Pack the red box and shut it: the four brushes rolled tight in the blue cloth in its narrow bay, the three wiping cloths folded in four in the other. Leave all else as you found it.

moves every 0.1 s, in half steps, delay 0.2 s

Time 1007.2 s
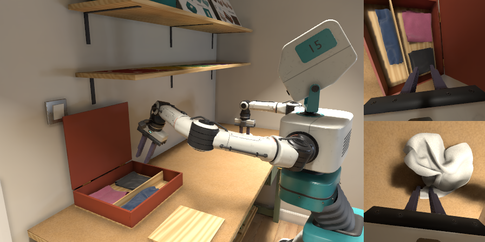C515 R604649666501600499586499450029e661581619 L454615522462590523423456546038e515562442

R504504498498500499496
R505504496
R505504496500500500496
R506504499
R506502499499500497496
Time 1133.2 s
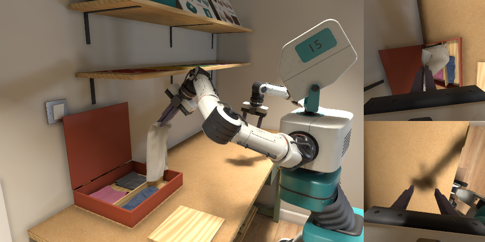C515 R591611594485598509585517450070e667562617 L477572512442574534564567462006e526548420

hold
hold
hold
hold
hold
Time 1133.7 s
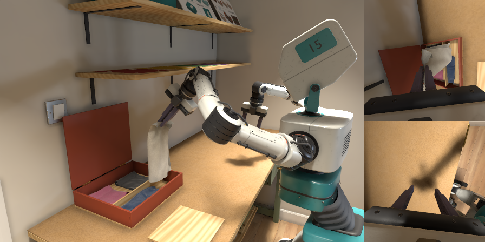C515 R591611594485598509585517450070e667562617 L477572512442574534564567462006e526548420

hold
hold
hold
hold
hold
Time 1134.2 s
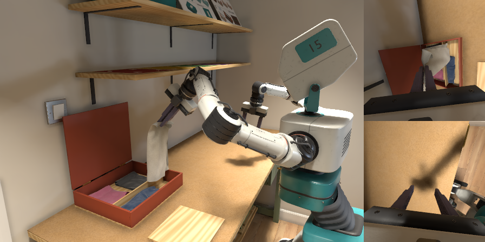C515 R591611594485598509585517450070e667562617 L477572512442574534564567462006e526548420

hold
hold
hold
hold
hold
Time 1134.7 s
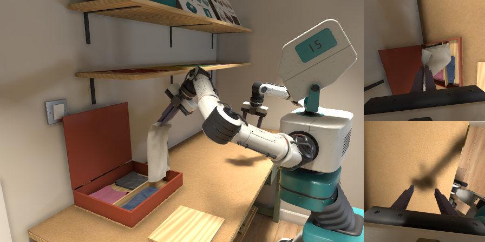C515 R591611594485598509585517450070e667562617 L477572512442574534564567462006e526548420

hold
hold
hold
hold
hold
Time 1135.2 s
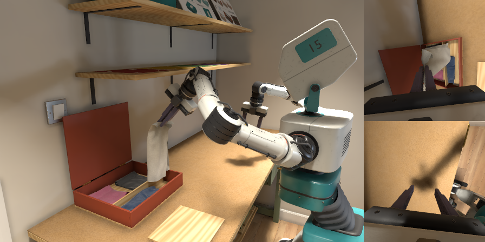C515 R591611594485598509585517450070e667562617 L477572512442574534564567462006e526548420

L493500503502500501500
L489502507503500502500
L482504510502500504500
L475504513504500505500
L473504516504500505500
L474504514504498505500
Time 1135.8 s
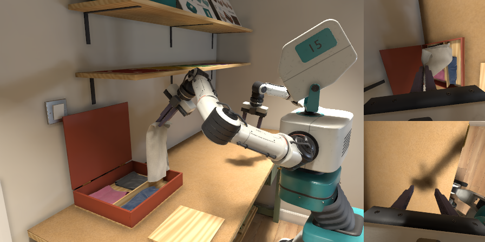C515 R591611594485598509585517450070e667562617 L474572513441573535563568463006e525549420

L476504516503498507500
L476504516503500507500
L474504514504500505500
L475506513504500505500
L481512512502500501500
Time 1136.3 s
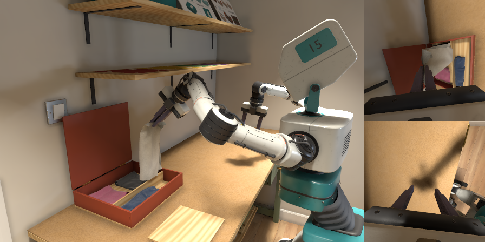C515 R591611594485598509585517450070e667562617 L467573518438569536560572465006e524550423

L489522507499500497500
L491526506498500496500
L492526505498500496500
L492528505497500493500e498498511
L490528505497500493500
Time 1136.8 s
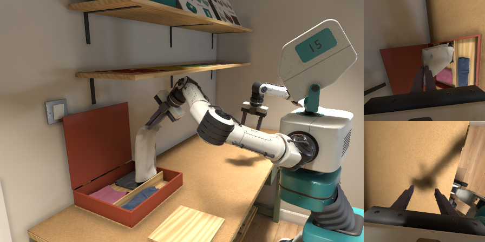C515 R591611594485598509585517450070e667562617 L463578520438569537560572465006e522551425

L489524507499500494500
L489526507497500493500
L489524507496500495500
L489526507496500495500
L486524508498500496500
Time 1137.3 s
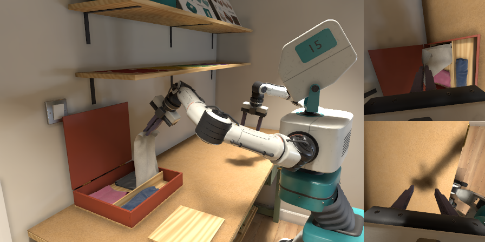C515 R591611594485598509585517450070e667562617 L460585522442574535564567463006e521552429

L485522509498500496500
L484520511498500496500
L482520510498500496500
L482518510498500496500
L482518510499498497500
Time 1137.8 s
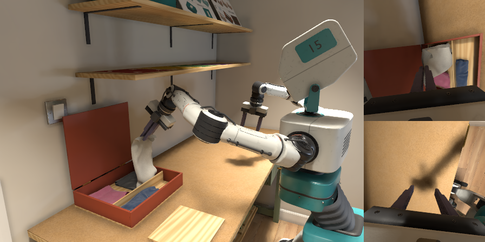C515 R591611594485598509585517450070e667562617 L456591524445577532567564461006e519553433

L482518510499498497500
L481518512498500496500
L481518512498500496500
L481518512498500496500e497500524
L482520510498500496500e497500524
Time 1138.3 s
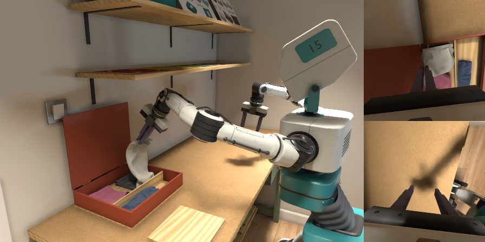C515 R591611594485598509585517450070e667562617 L451597527448580530569560460006e518554439

L484520511499500497500
L482520510499500497500
L481518512499500497500
L481518512
L482518510
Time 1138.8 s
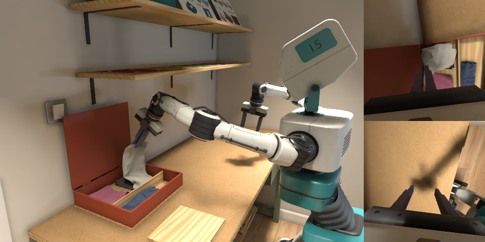C515 R591611594485598509585517450070e667562617 L446602530451582529571557459006e517555446

L482518510500500500500
L482518510
L481518512
L481520512
L481520512
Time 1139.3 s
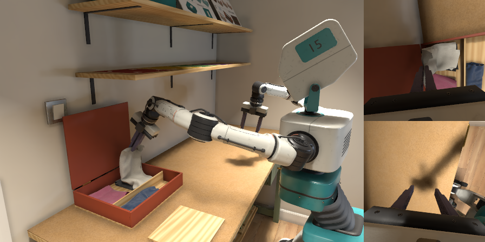C515 R591611594485598509585517450070e667562617 L441607533452583529572556459006e516558452

L481520512
L482518510
L482518510
L481518512
L483518513
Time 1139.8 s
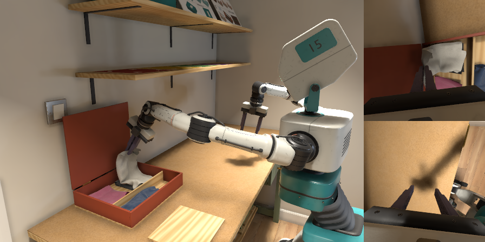C515 R591611594485598509585517450070e667562617 L435613536452583529572556459006e515562458

L485514509
L490512505
hold
hold
hold
